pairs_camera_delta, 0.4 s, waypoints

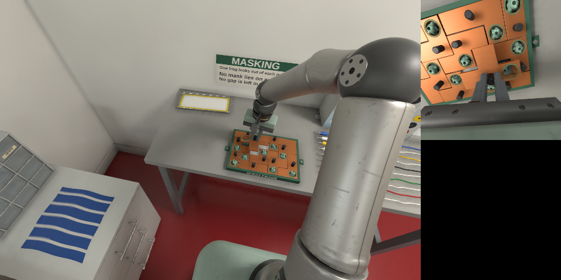R 180 -11 810, 0 62 79, -93 -29 23, 12. Camera 703, 0 -61 -79

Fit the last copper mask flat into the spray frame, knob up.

position x=+11 y=+3 z=+10 rotation rx=+0.1 ry=+0.1 rz=-0.1 grip=-12
